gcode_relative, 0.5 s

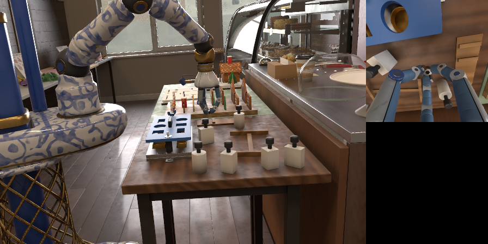R 508 -125 93, 1 0 -100, 92 38 1, 11, tips 0 -14 146, 14 8 146, -10 6 146. Base. Camera -132 -1203 411, 42 86 -27, 89 -46 -7

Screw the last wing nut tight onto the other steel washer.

G91 G1 X-96.8 Y-56.3 Z22.9 A0.0 B0.0 C0.0 S0.0
